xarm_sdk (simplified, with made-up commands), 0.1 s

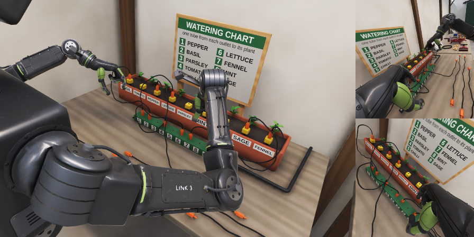R 570 -131 197, -6 15 -99, 95 32 -1, 29, tips 16 16 108, 16 77 109, 6 44 74, -10 41 66, -21 39 60. L 491 198 215, -8 -53 -84, -75 59 -30, 33, tips 15 -12 124, 15 -77 125, 6 -43 75, -10 -40 66, -21 -39 59. Base. Camera -79 -469 664, 70 45 -56, 58 -81 8
right.set_servo_cartesian([569.8, -131.5, 196.9, -179.4, -9.2, 108.5])
right.set_gripper_position(261)
right.move_thumb(16.2, 16.2, 107.9)
right.move_index(15.8, 77.4, 108.5)
right.move_middle(6.0, 43.9, 74.3)
right.move_ring(-9.7, 40.6, 65.7)
right.move_little(-21.5, 39.0, 59.9)
left.set_servo_cartesian([491.0, 197.6, 215.3, -160.4, -26.5, -137.2])
left.set_gripper_position(296)
left.move_thumb(15.1, -11.6, 124.4)
left.move_index(15.4, -76.7, 125.4)
left.move_middle(5.7, -43.4, 74.6)
left.move_ring(-9.8, -40.2, 65.8)
left.move_little(-21.2, -39.0, 59.4)
base.move(0.0, 0.0, 0.0)

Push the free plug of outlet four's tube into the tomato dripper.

right.set_servo_cartesian([544.0, -179.3, 192.0, -178.7, -7.7, 106.4])
right.set_gripper_position(252)
right.move_thumb(16.1, 17.8, 106.8)
right.move_index(15.7, 76.9, 107.5)
right.move_middle(5.7, 43.5, 74.1)
right.move_ring(-9.7, 40.6, 65.8)
right.move_little(-21.3, 39.0, 60.0)
left.set_servo_cartesian([495.1, 181.0, 226.8, -150.6, -23.0, -142.9])
left.set_gripper_position(208)
left.move_thumb(15.1, -17.6, 124.4)
left.move_index(15.3, -72.9, 125.3)
left.move_middle(5.7, -43.4, 74.7)
left.move_ring(-9.8, -40.2, 65.3)
left.move_little(-20.7, -39.1, 58.7)
